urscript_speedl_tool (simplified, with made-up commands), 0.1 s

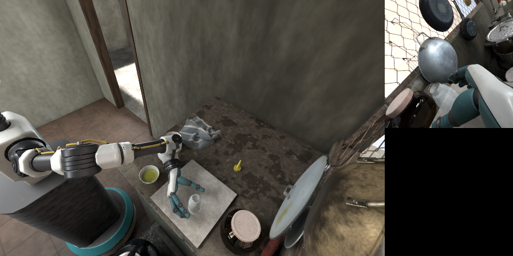R 30 627 237, 82 26 -51, -52 -2 -85, 90, tips 15 -6 125, 21 99 126, 4 99 126, -12 97 122, -29 96 107. Camera 707, 3 72 69, 100 -4 0

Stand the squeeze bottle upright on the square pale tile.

speedl(in_tool([0.109, 0.001, -0.079, 0.00, 0.00, 0.00]), a=5)
rq_move(0)
set_thumb([0.000, 0.000, 0.000])
set_index([0.000, 0.000, 0.000])
set_middle([0.000, 0.000, 0.000])
set_ring([0.000, 0.000, 0.000])
set_little([0.002, 0.003, -0.013])
